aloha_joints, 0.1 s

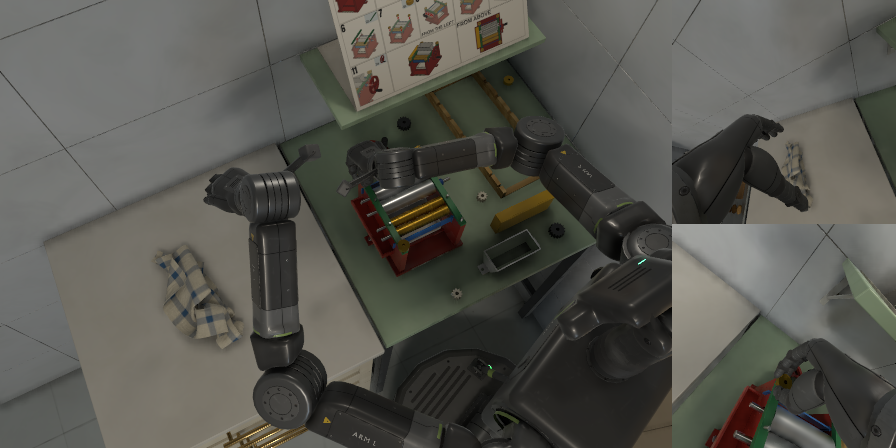R joints 70 26 -69 91 35 -94 77, 570 -121 146, 1 0 -100, 93 -36 1, 14, tips 14 33 123, 24 57 124, 7 67 126, -11 42 56, -22 42 51. L joints 89 22 -47 76 49 -103 36, 596 155 387, 0 0 -100, -100 0 0, 96, tips 15 12 123, 21 -106 124, 4 -106 125, -13 -107 122, -28 -104 102. Torso joints 380. Base. Camera 148 379 1329, 30 -29 -91, -75 -67 -3
[1.557, 0.379, -0.825, 1.328, 0.851, -1.793, 0.628, 1.00, 0.015, 0.012, 0.123, 0.021, -0.106, 0.124, 0.004, -0.106, 0.125, -0.013, -0.107, 0.122, -0.028, -0.104, 0.102, 1.229, 0.449, -1.207, 1.593, 0.611, -1.641, 1.338, 0.14, 0.014, 0.033, 0.123, 0.024, 0.057, 0.124, 0.007, 0.067, 0.126, -0.011, 0.042, 0.056, -0.022, 0.042, 0.051, 0.380, 0.000, 0.000, 0.000]

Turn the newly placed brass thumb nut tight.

[1.558, 0.378, -0.826, 1.328, 0.851, -1.793, 0.629, 1.00, 0.015, 0.012, 0.123, 0.021, -0.106, 0.124, 0.004, -0.106, 0.125, -0.013, -0.107, 0.122, -0.028, -0.104, 0.102, 1.228, 0.455, -1.204, 1.594, 0.615, -1.647, 1.337, 0.16, 0.014, 0.033, 0.123, 0.024, 0.058, 0.124, 0.006, 0.068, 0.126, -0.011, 0.043, 0.056, -0.022, 0.042, 0.051, 0.380, 0.000, 0.000, 0.000]
